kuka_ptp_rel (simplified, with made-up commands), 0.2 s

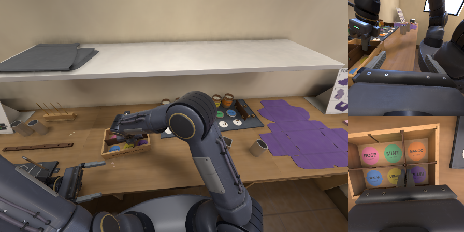R joints -49 54 -2 85 -35 46 64, 457 156 51, 34 4 -94, 12 -99 0, 3. L joints 27 28 -38 121 40 101 7, 254 258 104, 12 -98 -14, -99 -12 0, 110. Torso joints 421. Base. Head -8 46. Camera 52 -9 635, 68 -9 -73, -13 -99 0

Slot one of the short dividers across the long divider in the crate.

R: PTP_REL {A1 0.13, A2 0.35, A3 -0.06, A4 -0.01, A5 -0.07, A6 -0.33, A7 0.01}
R: GRIP(0.0)
L: PTP_REL {A1 -0.01, A2 0.01, A3 0.01, A4 -0.05, A5 0.03, A6 0.03, A7 0.05}
